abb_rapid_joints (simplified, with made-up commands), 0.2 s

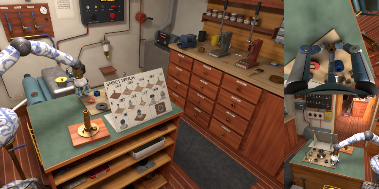R joints -9 54 -14 73 17 47 -19, 684 12 28, 11 2 -99, 98 15 11, 21, tips 0 -19 145, 16 8 146, -16 9 146. Torso joints 572. Base. Camera 33 -1088 793, 65 54 -53, 66 -75 3
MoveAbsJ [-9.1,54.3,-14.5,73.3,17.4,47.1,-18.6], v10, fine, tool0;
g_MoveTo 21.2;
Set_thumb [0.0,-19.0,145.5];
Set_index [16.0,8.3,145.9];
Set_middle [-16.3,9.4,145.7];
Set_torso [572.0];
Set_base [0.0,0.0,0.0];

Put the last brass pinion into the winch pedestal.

MoveAbsJ [-9.2,53.7,-14.6,73.5,17.3,47.4,-18.6], v20, fine, tool0;
g_MoveTo 6.5;
Set_thumb [0.0,-10.4,142.3];
Set_index [2.8,1.7,139.2];
Set_middle [-5.2,3.2,140.7];
Set_base [0.2,0.0,0.0];
